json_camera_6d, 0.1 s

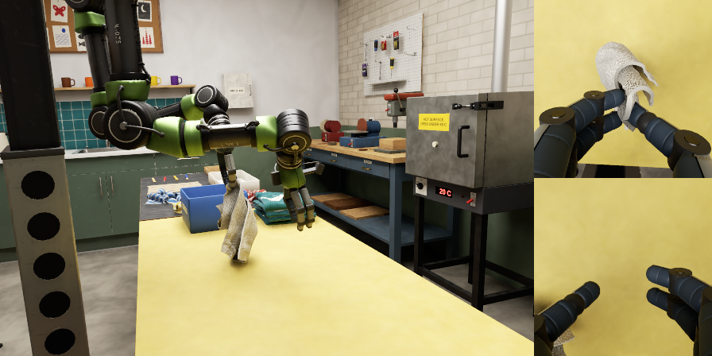R 79 103 973, 20 95 22, 31 15 -94, 42, tips 0 -30 145, 12 29 146, -12 29 147. L -98 12 1102, 17 96 21, 27 16 -95, 0, tips 0 8 146, 12 -7 147, -12 -7 147. Base. Camera 1227, -4 -98 -17
{"right": {"position": [0.079, 0.103, 0.973], "rotation": [0.928, -0.258, 0.270, 0.315, 0.152, -0.937], "gripper": 0.042, "thumb": [0.000, -0.030, 0.145], "index": [0.012, 0.029, 0.146], "middle": [-0.012, 0.029, 0.147]}, "left": {"position": [-0.098, 0.012, 1.102], "rotation": [0.947, -0.220, 0.232, 0.270, 0.163, -0.949], "gripper": 0.000, "thumb": [0.000, 0.008, 0.146], "index": [0.012, -0.007, 0.147], "middle": [-0.012, -0.007, 0.147]}, "base": [0.000, 0.000, 0.000]}

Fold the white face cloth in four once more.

{"right": {"position": [0.085, 0.102, 0.967], "rotation": [0.950, -0.236, 0.206, 0.248, 0.164, -0.955], "gripper": 0.042, "thumb": [0.000, -0.030, 0.146], "index": [0.012, 0.029, 0.146], "middle": [-0.012, 0.029, 0.147]}, "left": {"position": [-0.094, -0.019, 1.085], "rotation": [0.967, -0.229, 0.115, 0.161, 0.194, -0.968], "gripper": 0.000, "thumb": [0.000, -0.020, 0.129], "index": [0.012, 0.015, 0.135], "middle": [-0.012, 0.017, 0.135]}, "base": [0.000, 0.000, 0.000]}
